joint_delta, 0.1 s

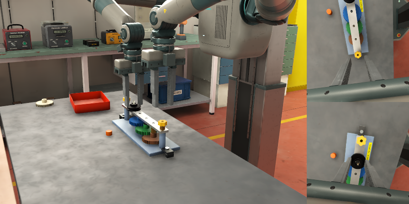R joints 99 16 -117 116 -93 64 9, 475 -22 904, 0 0 -100, -100 0 0, 43. L joints 110 42 -121 128 91 -67 -7, 474 202 971, 1 0 -100, -100 0 -1, 43. Torso joints 745. Base. Camera 958 1064 1286, -44 -84 -30, -89 46 0

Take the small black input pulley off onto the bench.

R500499500500501501500460 B500500500
